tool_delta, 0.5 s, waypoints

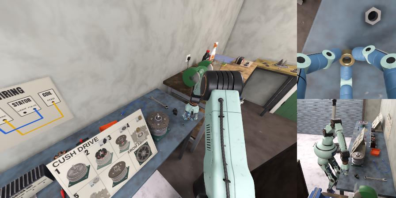R 311 656 580, 0 100 0, -69 0 73, 17, tips 0 -16 146, 15 9 146, -13 7 146. Base. Camera 1534, 0 63 78, 100 0 0

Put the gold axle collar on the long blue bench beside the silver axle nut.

R500499514499500500506t500497500i503502500m497502500 B500500500
